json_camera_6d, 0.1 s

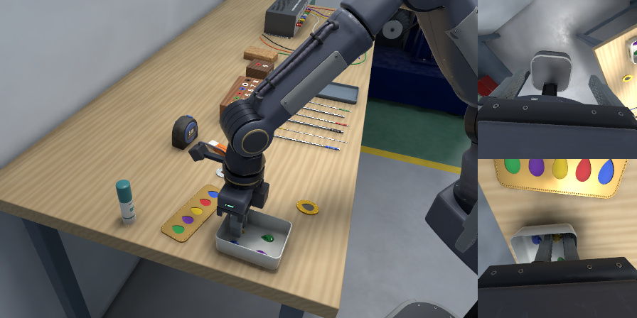R 0 126 706, -5 78 62, 36 -57 74, 17. L 267 112 340, -5 78 62, -59 -53 61, 110. Camera 555, 5 -78 -63
{"right": {"position": [0.000, 0.126, 0.706], "rotation": [-0.931, -0.264, 0.253, 0.362, -0.568, 0.739], "gripper": 0.017}, "left": {"position": [0.267, 0.112, 0.340], "rotation": [-0.808, 0.337, -0.484, -0.588, -0.528, 0.613], "gripper": 0.110}}

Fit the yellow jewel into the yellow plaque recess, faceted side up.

{"right": {"position": [0.000, 0.120, 0.701], "rotation": [-0.931, -0.264, 0.253, 0.362, -0.569, 0.739], "gripper": 0.012}, "left": {"position": [0.267, 0.112, 0.340], "rotation": [-0.808, 0.337, -0.484, -0.588, -0.529, 0.612], "gripper": 0.110}}
